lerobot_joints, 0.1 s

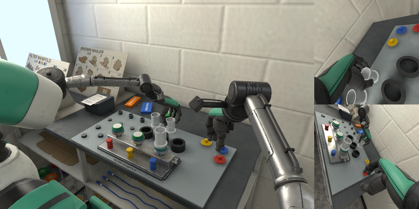R joints 132 74 -103 108 109 -68 -7, 493 -259 186, 1 0 -100, 75 66 0, 34, tips 15 22 124, 24 71 126, 6 72 125, -10 40 66, -22 39 60. L joints 113 16 -112 62 99 -45 19, 685 15 61, 0 -1 -100, -88 47 -1, 34, tips 16 -21 125, 21 -70 125, 4 -70 126, -12 -64 122, -28 -66 109. Torso joints 219. Base. Camera -6 -434 564, 71 54 -45, 59 -80 -2
{"right_j1.pos": 132.0, "right_j2.pos": 74.1, "right_j3.pos": -103.1, "right_j4.pos": 107.8, "right_j5.pos": 108.7, "right_j6.pos": -68.2, "right_j7.pos": -7.4, "right_grip.pos": 35, "right_thumb_x.pos": 15.3, "right_thumb_y.pos": 22.3, "right_thumb_z.pos": 124.3, "right_index_x.pos": 23.5, "right_index_y.pos": 71.0, "right_index_z.pos": 125.6, "right_middle_x.pos": 6.1, "right_middle_y.pos": 71.5, "right_middle_z.pos": 124.9, "right_ring_x.pos": -9.7, "right_ring_y.pos": 39.9, "right_ring_z.pos": 66.2, "right_little_x.pos": -21.6, "right_little_y.pos": 38.8, "right_little_z.pos": 59.8, "left_j1.pos": 112.9, "left_j2.pos": 15.9, "left_j3.pos": -111.6, "left_j4.pos": 61.6, "left_j5.pos": 99.1, "left_j6.pos": -45.4, "left_j7.pos": 19.0, "left_grip.pos": 35, "left_thumb_x.pos": 15.7, "left_thumb_y.pos": -20.8, "left_thumb_z.pos": 124.5, "left_index_x.pos": 20.8, "left_index_y.pos": -70.1, "left_index_z.pos": 125.4, "left_middle_x.pos": 3.8, "left_middle_y.pos": -69.6, "left_middle_z.pos": 125.9, "left_ring_x.pos": -12.2, "left_ring_y.pos": -64.1, "left_ring_z.pos": 121.9, "left_little_x.pos": -27.7, "left_little_y.pos": -66.3, "left_little_z.pos": 109.5, "t1.pos": 218.7, "forward.pos": 0.0, "left.pos": 0.0, "turn_left.pos": 0.0}

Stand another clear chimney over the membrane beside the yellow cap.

{"right_j1.pos": 132.0, "right_j2.pos": 74.2, "right_j3.pos": -103.1, "right_j4.pos": 107.9, "right_j5.pos": 108.7, "right_j6.pos": -68.2, "right_j7.pos": -7.4, "right_grip.pos": 35, "right_thumb_x.pos": 15.3, "right_thumb_y.pos": 22.5, "right_thumb_z.pos": 124.2, "right_index_x.pos": 23.6, "right_index_y.pos": 70.6, "right_index_z.pos": 125.2, "right_middle_x.pos": 6.0, "right_middle_y.pos": 71.2, "right_middle_z.pos": 124.8, "right_ring_x.pos": -9.6, "right_ring_y.pos": 39.9, "right_ring_z.pos": 65.8, "right_little_x.pos": -21.3, "right_little_y.pos": 39.2, "right_little_z.pos": 59.5, "left_j1.pos": 114.8, "left_j2.pos": 15.7, "left_j3.pos": -112.5, "left_j4.pos": 61.7, "left_j5.pos": 101.1, "left_j6.pos": -45.9, "left_j7.pos": 18.6, "left_grip.pos": 20, "left_thumb_x.pos": 16.2, "left_thumb_y.pos": -29.8, "left_thumb_z.pos": 123.4, "left_index_x.pos": 20.8, "left_index_y.pos": -65.6, "left_index_z.pos": 124.4, "left_middle_x.pos": 4.0, "left_middle_y.pos": -65.5, "left_middle_z.pos": 124.2, "left_ring_x.pos": -12.2, "left_ring_y.pos": -64.0, "left_ring_z.pos": 121.9, "left_little_x.pos": -27.6, "left_little_y.pos": -66.1, "left_little_z.pos": 109.5, "t1.pos": 218.6, "forward.pos": -0.2, "left.pos": 0.0, "turn_left.pos": 0.0}
